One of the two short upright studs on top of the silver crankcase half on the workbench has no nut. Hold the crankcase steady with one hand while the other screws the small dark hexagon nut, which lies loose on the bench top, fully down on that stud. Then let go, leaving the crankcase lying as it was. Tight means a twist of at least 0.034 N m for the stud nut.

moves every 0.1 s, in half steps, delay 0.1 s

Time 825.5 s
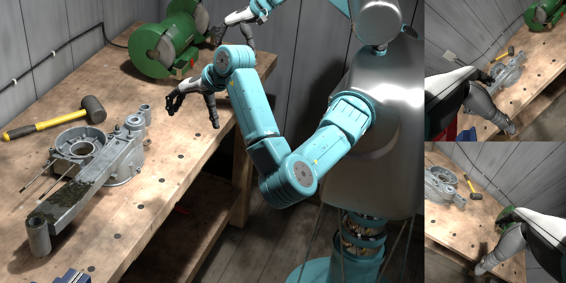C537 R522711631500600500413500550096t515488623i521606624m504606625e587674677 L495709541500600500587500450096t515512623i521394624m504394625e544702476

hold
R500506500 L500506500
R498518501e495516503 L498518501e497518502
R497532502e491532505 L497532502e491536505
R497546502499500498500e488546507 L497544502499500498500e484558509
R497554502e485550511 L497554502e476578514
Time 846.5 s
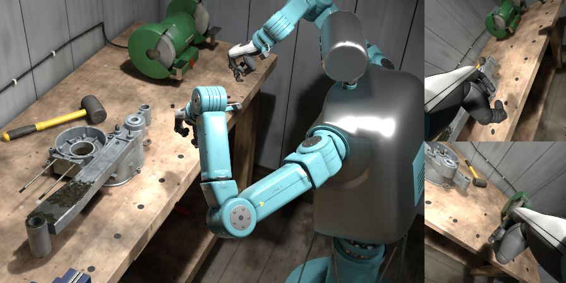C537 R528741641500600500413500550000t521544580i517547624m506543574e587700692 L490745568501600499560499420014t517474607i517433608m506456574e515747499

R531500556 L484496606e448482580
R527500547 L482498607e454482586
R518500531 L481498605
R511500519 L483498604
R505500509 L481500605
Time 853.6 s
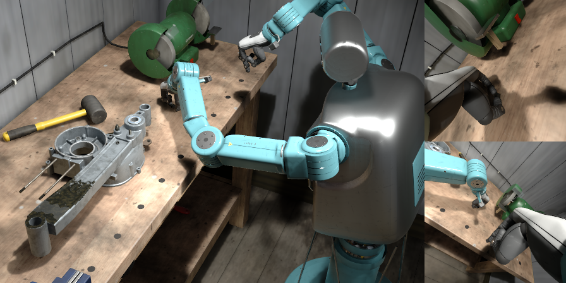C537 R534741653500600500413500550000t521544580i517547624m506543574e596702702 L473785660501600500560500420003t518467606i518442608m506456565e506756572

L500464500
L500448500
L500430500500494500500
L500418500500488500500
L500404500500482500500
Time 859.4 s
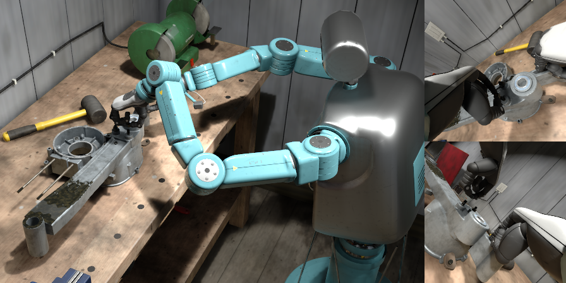C537 R452756611443581489420441484000t521544580i517552626m506543574e560733659 L448751582499600500599501490003t517467606i519442608m506455564e502743526

L497514499
Ri502486495
Lt501497499i501506497
R499518503
Ri503486494 Li501505497
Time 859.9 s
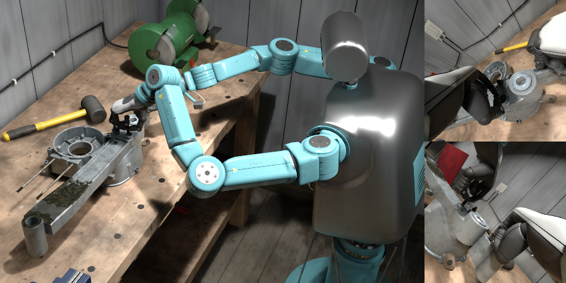C537 R451756611442581489421441484000t521544580i517550625m506543574e560733659 L447752582499600499599501490003t518467606i519442608m506455564e502743526

R499516503i503486494 Lt500497499
Ri502485494 L498502501
hold
Ri495486494 L498504501
L497504502
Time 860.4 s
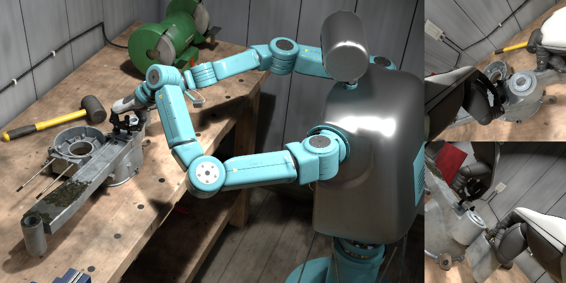C537 R451756612442581489421441485000t521544580i524546624m506543574e560733660 L448753582499600500599501490003t517467607i519443608m506455564e502744526

R499518498i496489495
Ri501489495
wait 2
Ri502490496
Ri502491496 L498504501
hold
L497504499501500497500
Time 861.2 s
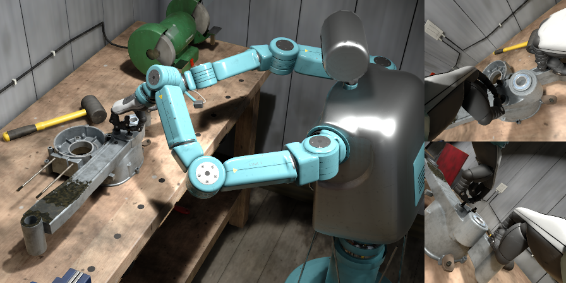C537 R452756611443581489420442484000t521544580i518544623m506543574e560733659 L448753582499600500599501490003t517467607i519443608m506455564e502744526

hold
Ri501492496 L497504502
Ri501493497
hold
Ri494497498
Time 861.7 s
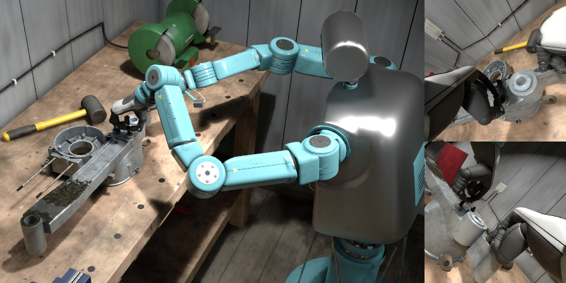C537 R452756611443581489420442484000t521543580i519544623m506543574e560733659 L448753582500600500599500490003t517467607i519443607m506455564e502744526

R496518500501500497500i499494497
Ri498498499 L497504499
Ri498498499
Ri498499499 L497504499500502500500
L496504500500516500500
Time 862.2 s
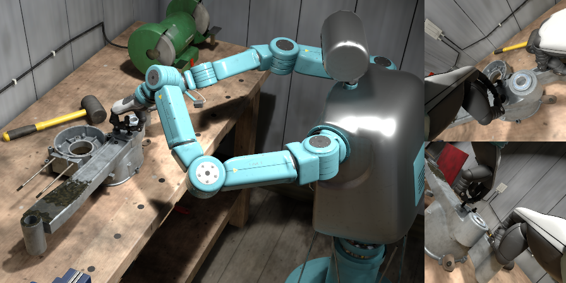C537 R452756611443581488420442484000t521543580i518545623m506543574e560733659 L448753582500600500599500489003t517467607i519443607m506455564e502744526

L496504500500530500500
Ri497499499 L496504500500536500500
Ri497500499 L496504500499536498500
R497518502i497500499 L496504500499538498500
Ri496501499 L498502501500538500500
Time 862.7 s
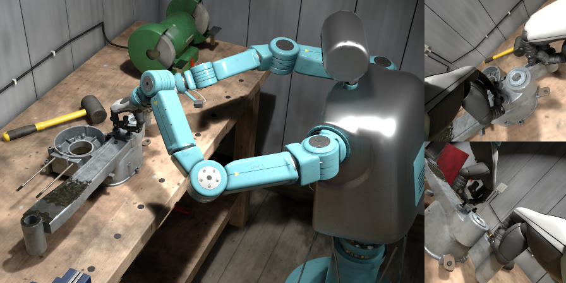C537 R452756611443581488420442484000t521543580i518545623m506543574e560733659 L447753583500600500591500459003t518467607i519443607m506455564e503745522

Ri496502500 L498502501500538500500
Ri497500499 L497504502500538500500
Ri497500499 L497504502500536500500
Ri496501499 L497504499500534500500
Ri496501500 L497504499500522500500
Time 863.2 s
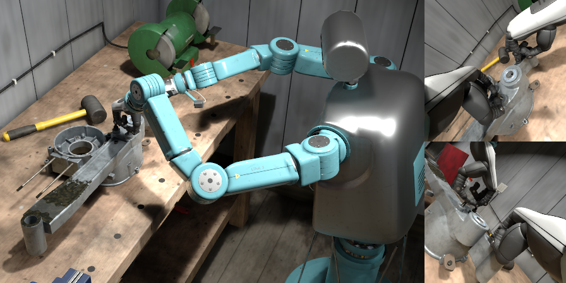C537 R452756611443581488420442484000t521544580i517546624m506543574e560733660 L447753583499600500572500431003t518467607i519442608m506455564e503745522

Ri496502500
Ri496502500
Ri495503500
L497502499500500500500
Ri495504500
Ri494505500
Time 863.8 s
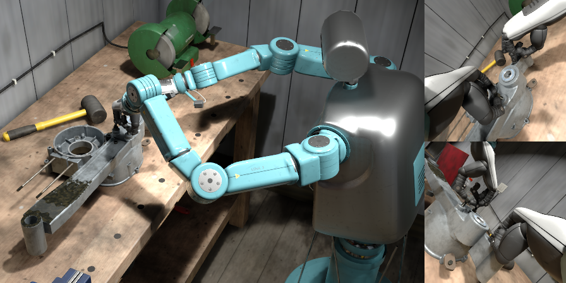C537 R452756611443581488420442484000t521544580i517547624m506543574e560733660 L447753583499600500569501428003t518467607i519442608m506455564e503745522

Ri494505500
Ri494505500 Li500504499
R496518500i494505500 Lt500499499i500502499
Ri494506500 Lt500501500i500499500
hold
R494518501 Lt500503500i500498499
Ri494505500 Lt500503500i500498500
Ri494505500 Lt500505500i500495500m500500501
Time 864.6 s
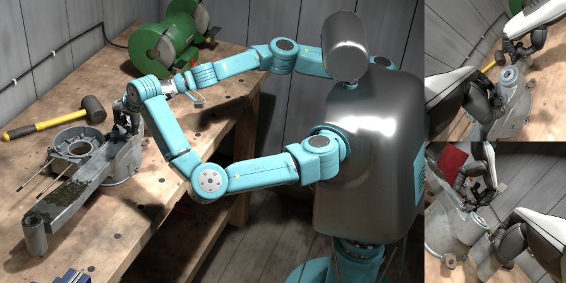C537 R452756611443581488420442484000t521544580i517550625m506543574e560733660 L447753583499600500569501428007t518469606i518439608m506455564e503745522

R496518500 Lt500505501i499492500m500501505
Lt500503500m500501507
R496520500 Li499497500m500501507
Lm500500505
L496492500499496498500m500500503
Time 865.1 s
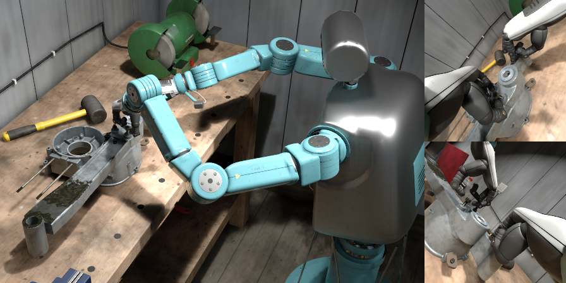C537 R452756612443581489420442484000t521544580i516552626m506543574e560733660 L447753583499600500569501428014t518473607i517432608m506457572e503745522

Ri495502499 L497478499501492497500
Ri495501499 L497472499501486497500m500500501
R495518498 L497476499500482500500
Ri495500499 L496486500500486500500
Ri496500499
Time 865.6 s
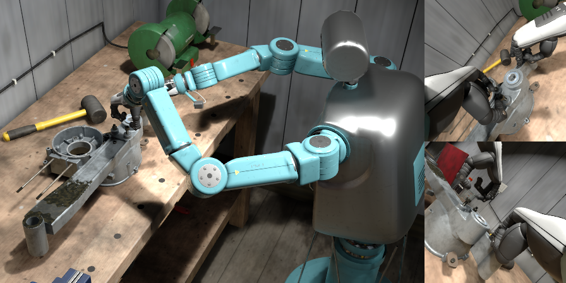C537 R452756612443581489420442484000t521544580i516553626m506543574e560733660 L447747583500600500577500436014t518474606i517432608m506457574e502742524

Ri496499499
hold
Ri496498499
hold
Ri497497498
Ri497496498 L497504499
hold
Ri498495497
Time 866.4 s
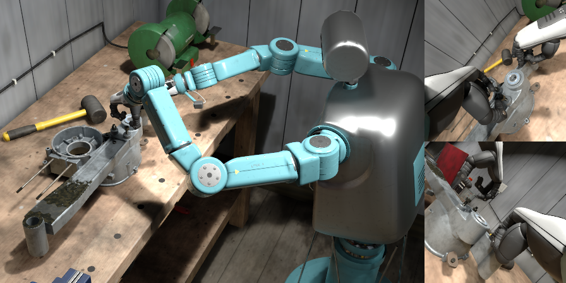C537 R452756612443581489420442484000t521544580i516552626m506543574e560733660 L447747582500600500577500437014t518474606i517432608m506457574e502742524

Ri498495497
hold
Ri498495497 Li500500501
Lt500505507i498494509
Ri498494497 Lt501517516i498480516
Ri499494497 Lt499530517i498468514
Lt499532510i500473507
Lt498522502
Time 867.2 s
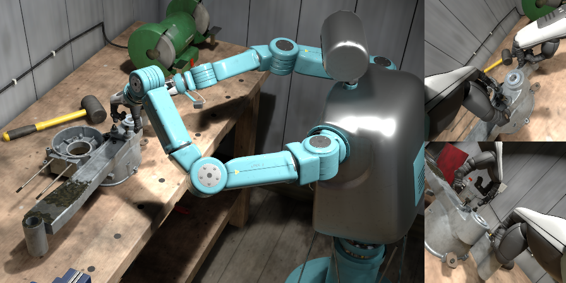C537 R451756612443581489420441484000t521544580i517551625m506543574e560733659 L447747582500600500577500437057t517501625i515401625m506456574e502742524

Lt498510499i501493499
Lt498504499
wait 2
Lt500497501i500505501
L497502499500498500500t500491501i500511501
R497518499 L497502499500496500500t500489501i500513501
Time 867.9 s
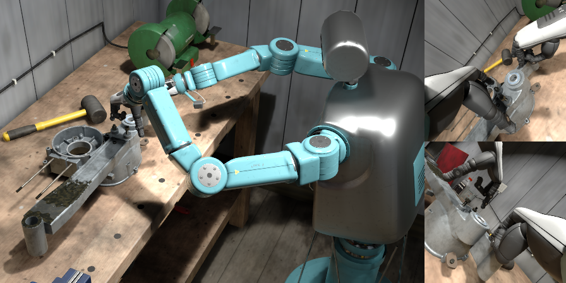C537 R452756612443581489420441484000t521544580i517550625m506543574e560733659 L447747582500600500578500437064t515508624i516402626m506456574e502742524

Ri498496498 L496502500500494500500t500488500
L496502500499494498500t500489500i500508499
L497502499499494498500t500489500i500510500
L497504499500494500500t500487500i500511500
L497504499500494500500t500489500i500512500
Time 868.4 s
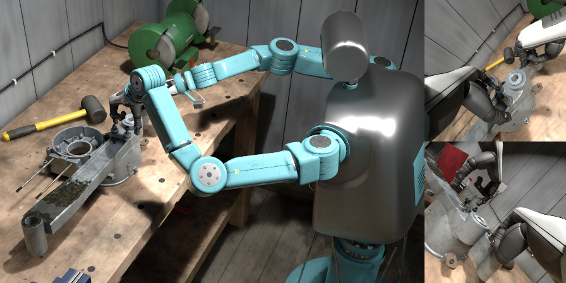C537 R451756612443581488420442484000t521544580i517550625m506543574e560733659 L446747582500600500581500441038t515490625i516418626m506456574e502742524

Ri498497498 L496502500500494500500t500490500i500512500
Ri498497498 L496502500500494500500t500491500i500512500
Ri498497498 L497502499500494500500t500491500i500513500
Ri498497498 L496504497500494500500t500490500i500506500
Ri498497498 L495504498500492500500i500503500
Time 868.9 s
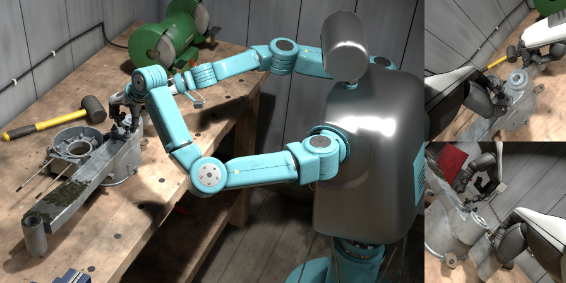C537 R452756612443581488420442484000t521544580i517550625m506543574e560733659 L446747582500600500584500446015t515476625i516436626m506456574e502742524

Ri498498498 L495504498499492498500t500496499i500506498m500500499
Ri498498498 L497502499499494498500t500499500i500502500m500500501
L496502500500494500500t500499500i500501500m500500501
L495502498500492500500t500496499i500503499m500500499
L495502498500492500500t500498500i499500500m500500499
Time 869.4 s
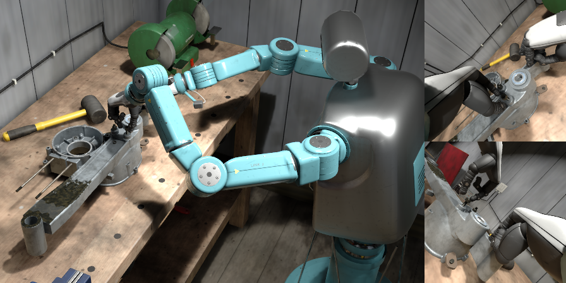C537 R452756612443581488420442484000t521544580i517550625m506543574e560733659 L446747581500600500588500452008t515471624i516439625m506457574e502742524

Ri498498498 L497502499500494500500t500498500i500502500
Ri498498499 L497504499500496500500t500496499i501504499m500500498
Ri498499499 L497504499500494500500t500499500i500499500m500500501
Ri498499499 L496502500500494500500
Ri498499499 L496502500500496500500
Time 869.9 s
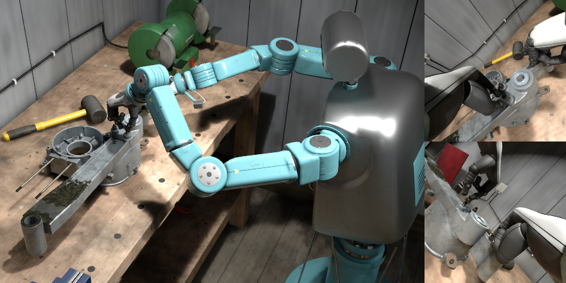C537 R452756612443581489420442484000t521544580i517550625m506543574e560733659 L445747581500600500590500457005t515468624i516440625m506457574e502742524

Ri498499499 L497502499499496498500
Ri498499499
Ri498499499 L498502501500498500500
hold
hold
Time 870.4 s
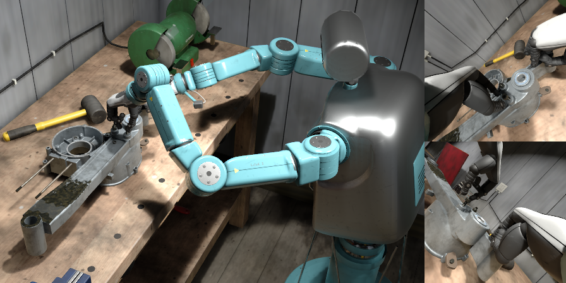C537 R452756612443581488420442484000t521544580i517550625m506543574e560733659 L445747581500600500591500459006t515469624i516439625m506456574e502742524

L496502500
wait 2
Ri498499499
L500504500
Ri498500499 L507512496
Ri498500499 L513518495
Ri498500499 L519512517
Ri498499499 L519506542
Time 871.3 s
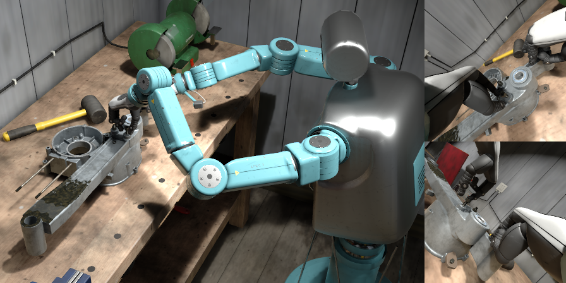C537 R452756612443581489420442484000t521544580i517551625m506543574e560733660 L447749580500600500591500459006t515469624i516438625m506456574e503744523

L502504545
Ri498500499 L481502522i501505499
L469502485i500501500
Ri498500499 L473502460
Ri498499499 L493502458
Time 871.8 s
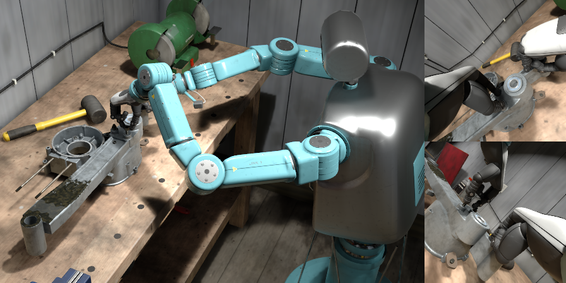C537 R452756612443581488420442484000t521544580i517551625m506543574e560733659 L446749585500600500591499459008t518471625i516438625m506456574e502743526

Ri498499499 L515504478t498496500
Ri498499499 L527504515t499498500
Ri498499499 L524502542e495496516
Ri498499499 L502502545
Ri498499499 L479502523i501506499
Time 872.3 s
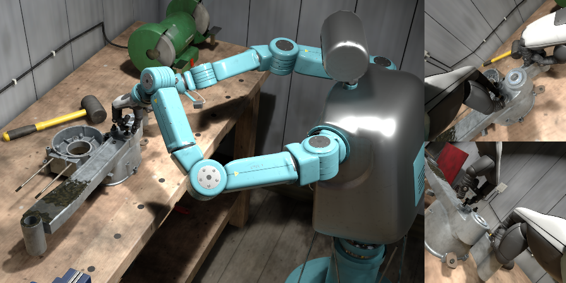C537 R452756612443581489420442484000t521544580i517551625m506543574e560733659 L449750586500600500591500459007t515468625i515435626m506456574e502743526

L467504486i500502500
L472502458
L494502457
L514502476t497497499
L527502515
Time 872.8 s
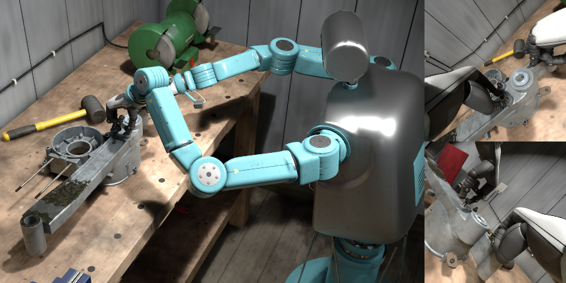C537 R451756612443581489420442484000t521544580i517551625m506543574e560733659 L446750580500600500591500459006t515469625i515439626m506456574e503743522

L524502542
L502504545
Ri498499499 L482502524t501500500i501505498
Ri498498499 L469502485
L472502458
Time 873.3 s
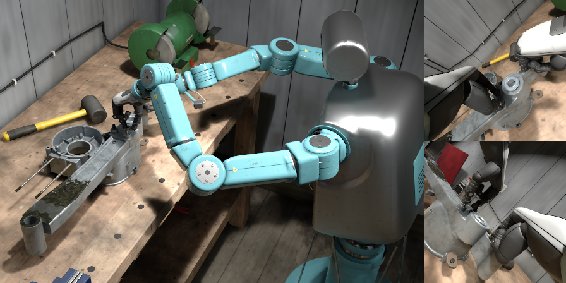C537 R452756612443581489420442484000t521544580i517551625m506543574e560733659 L447750587500600500591500459005t515468624i516439625m506456574e502743527

L493502458
L515504478t498497499
L527504515t499499500i500499501
L524502542
L502502545
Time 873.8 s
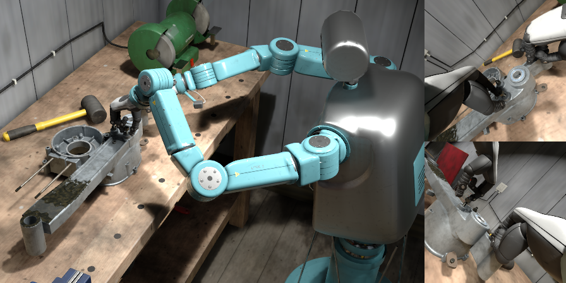C537 R451756612443581489420442484000t521544580i517551625m506543574e560733659 L448750582500600500592500460008t515468624i515434626m506456574e502744524

Ri498498498 L482502524i501506499
L469502485i500502499
Ri499498498 L473504460e505494476
Ri499498498 L494502460
Ri499497498 L515502478
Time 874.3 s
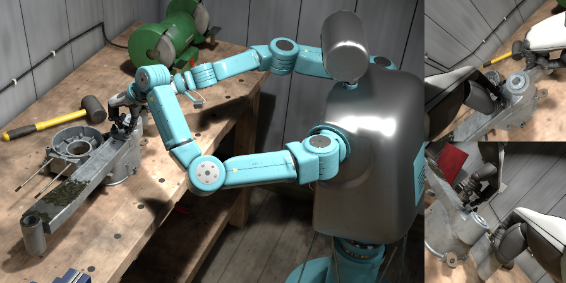C537 R452756612443581489420442484000t521544580i517551625m506543574e560733659 L445750582500600500591500459007t516470625i516439625m506456574e502743524

L527502515
L523504540
L502504545
R500520500 L482502524i501506499
L469502485i500502500
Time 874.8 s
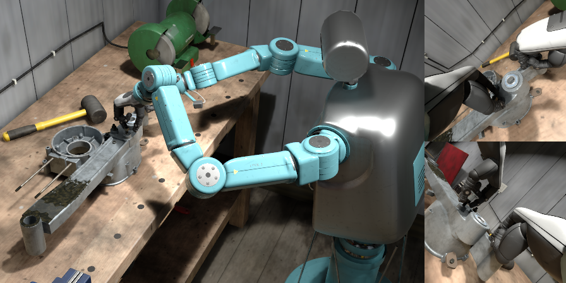C537 R452756612443581488420442484000t521544580i517550625m506543574e560733660 L448750587500600500591500459007t515468625i515438625m506456574e501743527

R497518499i499498498 L473502460
L494502460
L515502478t498497499i500499500
L527502515
L524502542
